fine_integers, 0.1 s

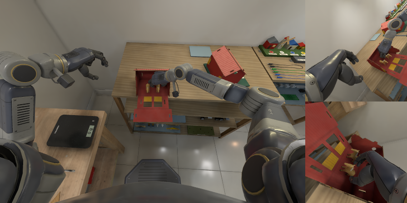R 595 -32 914, 42 -3 -91, 5 100 0, 42, tips 15 18 125, 24 75 126, 7 75 125, -10 41 66, -21 39 60. L 469 214 1160, 33 -19 -93, -80 47 -38, 48, tips 15 -16 125, 24 -78 126, 7 -79 125, -10 -40 66, -21 -39 60. Base. Head 0 58. Camera 103 1 1509, 53 0 -85, 0 -100 0
59499,-3243,91409,724,27043,-210,4206,1527,1810,12473,2359,7542,12581,658,7491,12521,-965,4069,6571,-2138,3894,5974,46871,21421,115969,-14500,25195,-4923,4788,1480,-1556,12456,2406,-7835,12566,679,-7853,12550,-978,-4030,6589,-2115,-3900,5954,0,0,0,7,10116

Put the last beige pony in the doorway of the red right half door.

58177,-3191,94280,725,27054,-225,4195,1535,1808,12474,2404,7572,12579,654,7498,12517,-967,4072,6587,-2075,3913,5925,46852,21418,115951,-14500,25194,-4910,4816,1492,-1532,12456,2404,-7855,12568,676,-7859,12546,-981,-4035,6587,-2091,-3893,5959,-2,3,-1,23,10112
